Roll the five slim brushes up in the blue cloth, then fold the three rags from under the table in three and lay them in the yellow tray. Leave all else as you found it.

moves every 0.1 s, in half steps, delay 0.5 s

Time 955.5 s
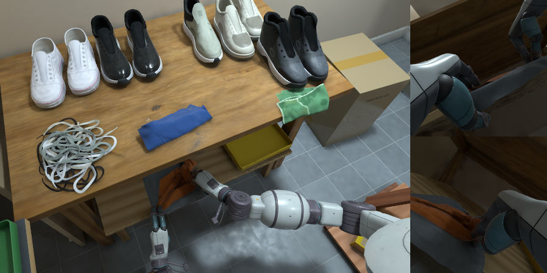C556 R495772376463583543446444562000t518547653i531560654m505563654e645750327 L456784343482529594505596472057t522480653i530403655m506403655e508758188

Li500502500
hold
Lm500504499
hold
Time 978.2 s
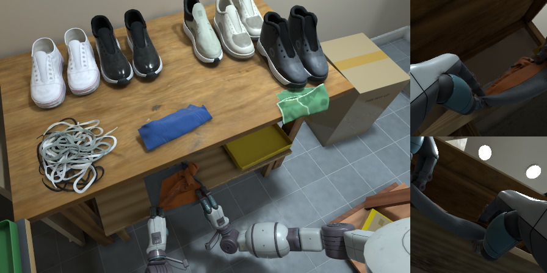C556 R499782367446494584503400495021t522541651i530582654m505583654e627758309 L456775342485564576512577437000t522450654i530430655m506434655e491745175

Rt499493501i500504500m500504500
Ri501504500
Rm500502500
Ri500501500
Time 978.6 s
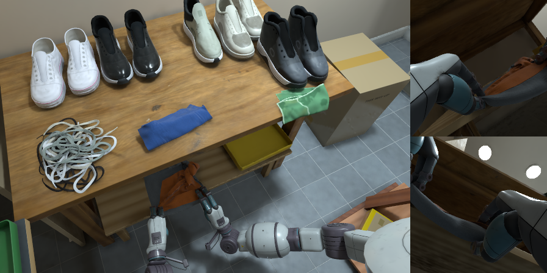C556 R499782366446494584503400495026t522537652i530582655m505583654e627758309 L456775342485564575512577437000t522450654i530430655m506434655e491745175

R500498500t500499500
R500494500498500499500
R501492498488500493500
R505490494477500486500
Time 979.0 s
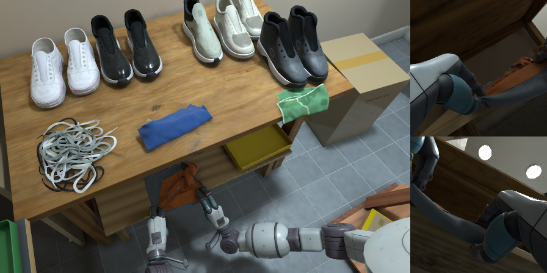C556 R499782367446494584503400495036t521530653i530586655m506587654e627758309 L456775342485564575512577437000t522450654i530430655m506434655e491745175

R508490491471500481500
R506488492471500479500
R506488492470500478500
R507488494469500480500e547506484
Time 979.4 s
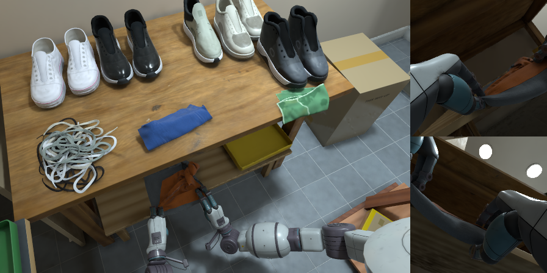C556 R499782367446498584501400499038t521529653i530587655m506588655e630759309 L456775342485564575512577437000t522450654i530430655m506434655e491745175

R504486493471500481500
R503488495474500483500
R503488495479500485500
R501492498484498490500
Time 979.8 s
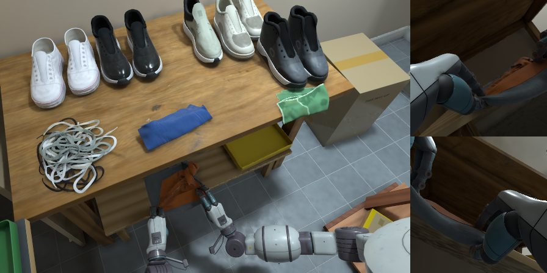C556 R500781365448521582489402518038t521529653i530587655m506588655e640761306 L456775342485564576512577437000t522450654i530430655m506434655e491745175

hold
hold
R502500499
hold
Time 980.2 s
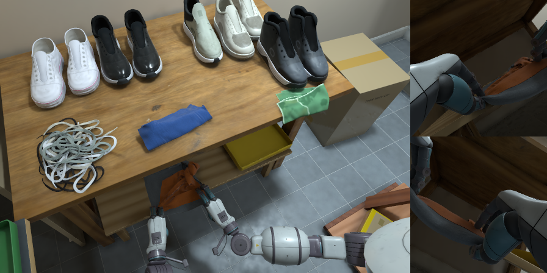C556 R501779363452545575476411538038t521529653i530587655m506588655e647762302 L456775342485564576512577437000t522450654i530430655m506434655e491745175

R499500498
R502500491497500497500
R504496484494500495500
R507492481493500496500
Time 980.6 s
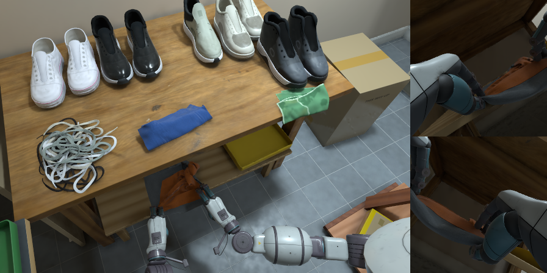C556 R502779363453550573473413542038t521529653i530587655m506588655e649763300 L456775342485564575512577437000t522450654i530430655m506434655e491745175

R507490483492500494500
R505486490492500494500
R501482498493500496500
R499482502493502496500
